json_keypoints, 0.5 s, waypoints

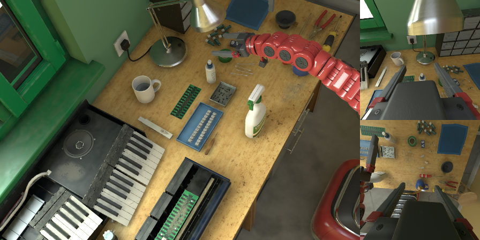R 679 -181 356, 0 0 -100, 0 -100 0, 80. L 797 20 268, 88 0 -47, 0 -100 0, 76. Camera 269 875 1527, 34 -36 -87, -85 -52 -12
{"right": {"points": [679.5, -180.9, 476.2, 679.3, -130.8, 356.2, 679.2, -230.8, 356.1]}, "left": {"points": [691.4, 20.2, 324.7, 797.3, -27.7, 268.1, 797.3, 68.3, 268.3]}}

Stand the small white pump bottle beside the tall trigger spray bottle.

{"right": {"points": [679.2, -180.6, 456.7, 679.1, -130.6, 336.7, 679.0, -230.6, 336.7]}, "left": {"points": [691.1, 20.5, 304.5, 796.9, -27.4, 247.8, 797.0, 68.6, 248.2]}}
